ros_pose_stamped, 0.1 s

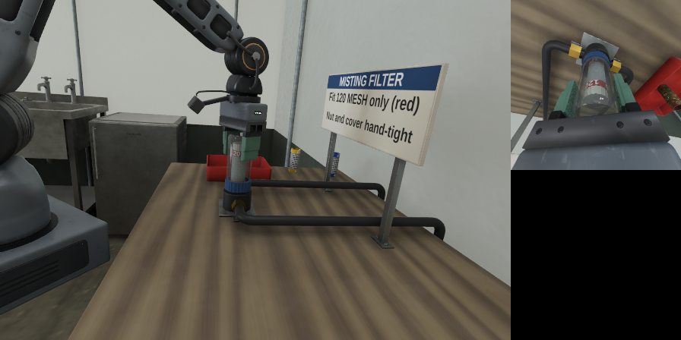R 407 -230 134, 0 0 -100, 33 94 0, 53. Base. Camera -89 -548 264, 84 47 -28, 51 -86 8
pose: {position: {x: 0.4067, y: -0.2296, z: 0.1340}, orientation: {x: -0.170, y: -0.986, z: 0.001, w: 0.001}}
gripper: {position: 0.0534}
base: {forward: 0.0000, left: 0.0000, turn_left: 0.000}

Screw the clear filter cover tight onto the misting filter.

pose: {position: {x: 0.4065, y: -0.2296, z: 0.1339}, orientation: {x: -0.170, y: -0.986, z: -0.001, w: -0.003}}
gripper: {position: 0.0654}
base: {forward: 0.0002, left: 0.0000, turn_left: 0.000}
